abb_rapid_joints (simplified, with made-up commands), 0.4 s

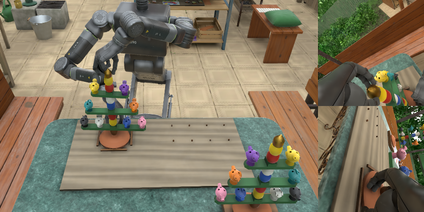R joints 49 33 -58 110 35 -60 -16, 509 -62 46, 49 -15 -86, 33 95 2, 40, tips 14 19 124, 23 74 125, 6 75 125, -10 40 66, -21 39 60. L joints 111 7 -73 48 105 -81 -23, 581 -34 384, 0 1 -100, -36 93 1, 26, tips 14 -26 125, 24 -66 125, 6 -67 125, -10 -43 56, -22 -42 51. Torso joints 249. Base. Camera 1520 297 999, -77 -10 -63, -14 99 2
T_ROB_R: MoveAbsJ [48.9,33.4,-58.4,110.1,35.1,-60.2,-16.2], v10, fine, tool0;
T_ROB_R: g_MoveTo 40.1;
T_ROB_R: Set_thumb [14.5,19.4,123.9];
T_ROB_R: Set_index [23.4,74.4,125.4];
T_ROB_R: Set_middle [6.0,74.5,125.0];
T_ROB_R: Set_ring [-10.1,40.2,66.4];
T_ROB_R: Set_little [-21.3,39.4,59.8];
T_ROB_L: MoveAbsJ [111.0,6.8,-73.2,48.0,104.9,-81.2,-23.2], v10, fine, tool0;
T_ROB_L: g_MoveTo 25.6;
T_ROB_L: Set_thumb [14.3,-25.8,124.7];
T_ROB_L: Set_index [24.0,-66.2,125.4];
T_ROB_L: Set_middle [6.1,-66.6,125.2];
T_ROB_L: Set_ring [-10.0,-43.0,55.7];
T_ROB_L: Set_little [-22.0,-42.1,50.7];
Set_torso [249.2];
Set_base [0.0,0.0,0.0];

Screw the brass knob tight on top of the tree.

T_ROB_R: MoveAbsJ [49.0,33.0,-58.9,108.6,35.2,-60.5,-16.5], v20, fine, tool0;
T_ROB_R: g_MoveTo 46.5;
T_ROB_R: Set_index [23.5,74.0,125.5];
T_ROB_R: Set_middle [7.1,86.5,128.7];
T_ROB_R: Set_ring [-10.4,40.3,65.9];
T_ROB_R: Set_little [-21.3,39.5,59.3];
T_ROB_L: MoveAbsJ [119.0,9.6,-87.3,65.4,88.2,-76.1,36.6], v200, fine, tool0;
T_ROB_L: g_MoveTo 32.2;
T_ROB_L: Set_thumb [16.5,-22.2,124.8];
T_ROB_L: Set_index [24.0,-71.1,125.5];
T_ROB_L: Set_middle [6.1,-71.8,125.3];
T_ROB_L: Set_ring [-10.3,-42.4,55.8];
T_ROB_L: Set_little [-21.3,-41.2,51.4];
